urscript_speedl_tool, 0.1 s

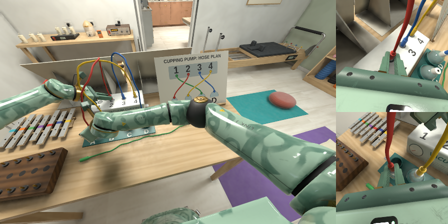R -334 419 278, -70 63 35, 44 0 90, 13. L -321 403 468, 57 62 54, 69 0 -72, 13. Base. Camera 511, 0 75 67, 100 0 0

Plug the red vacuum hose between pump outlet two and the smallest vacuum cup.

speedl(in_tool([-0.032, 0.001, 0.029, -0.02, -0.03, -0.01]), a=5) # right
rq_move(255) # right
speedl(in_tool([-0.033, -0.002, 0.034, 0.02, -0.03, 0.04]), a=5) # left
rq_move(255) # left
set_base([0.000, 0.000, 0.00])
